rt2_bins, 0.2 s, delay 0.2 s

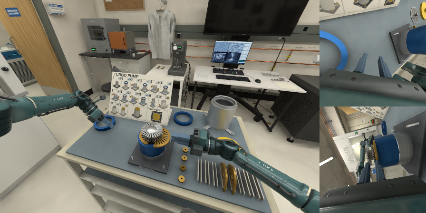R 469 26 152, 9 100 1, 0 1 -100, 15. L 545 377 85, 9 -58 -81, -64 -66 40, 32. Base. Head 11 34. Camera 116 18 548, 81 16 -57, 20 -98 0

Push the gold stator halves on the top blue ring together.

0 128 138 128 128 128 128 219 135 144 122 154 115 119 180 128 128 128 128 128
